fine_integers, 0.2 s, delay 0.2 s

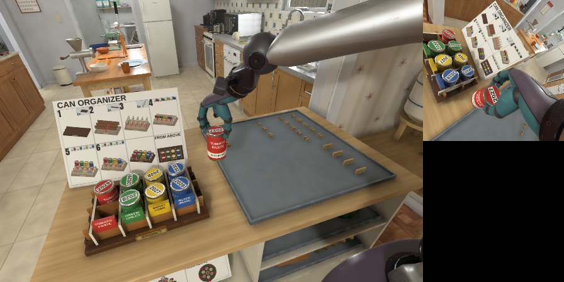R 498 238 225, -1 0 -100, 83 55 -1, 47, tips 15 15 124, 23 77 125, 6 77 126, -10 42 56, -22 42 51. Base. Camera 32 382 528, 79 -22 -57, -30 -95 -5
49779,23816,22478,-14821,-27641,64,4732,1546,1466,12434,2346,7683,12494,575,7713,12572,-1037,4237,5572,-2206,4189,5090,0,0,0

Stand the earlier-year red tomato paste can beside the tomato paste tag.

47934,37827,22590,-12017,-28973,28,3259,1630,2949,12232,2281,6950,12393,561,6923,12407,-1058,4258,5553,-2163,4190,5080,-9,11,0
